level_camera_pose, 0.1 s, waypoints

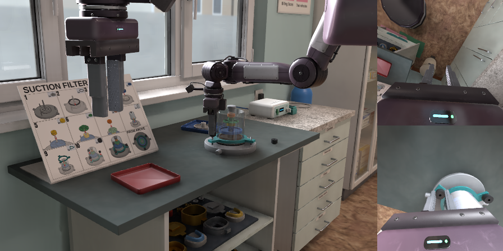R 87 358 1321, 0 100 -1, 26 1 97, 22. L -114 111 542, 0 100 0, -37 0 -93, 30. Base. Camera 438, 0 25 97, 100 -1 0
R522590580500600499526501597022 L471528385500600500463500407030 B500500500

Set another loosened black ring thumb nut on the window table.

R519586577500600500545500589012 B500501500
